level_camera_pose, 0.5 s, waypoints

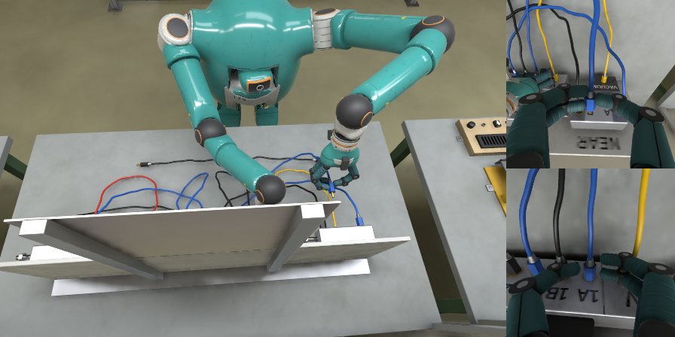R 52 868 199, -4 97 -24, 99 8 13, 25, tips 0 -22 128, 12 20 130, -12 19 131. L 227 705 294, 1 95 -32, 100 1 5, 9, tips 0 14 129, 12 -10 130, -12 -14 131. Base. Camera 931, 3 90 44, 100 -3 0
R513717300496597476599508513025t500500500i500500500m500500500 L557676323501595468600501505009t500500500i500500500m500500500 B500500500

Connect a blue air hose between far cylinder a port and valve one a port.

R513708302496597476599508513024t500500501 L557676323501595468600501505000t500486491i500509495m500514492
